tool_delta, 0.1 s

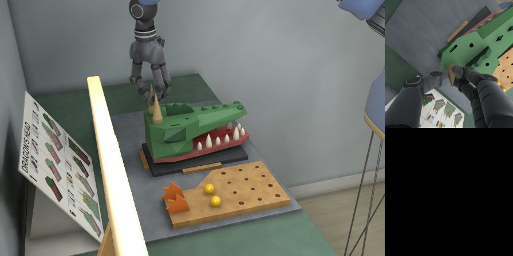R -143 591 1255, 0 100 0, 85 0 -53, 4, tips 0 -12 176, 15 16 177, -15 13 178. Base. Camera 809, -2 49 87, 100 3 0

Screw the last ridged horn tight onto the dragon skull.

R502501502500500551496t500512494i500492497m500489495 B500500500
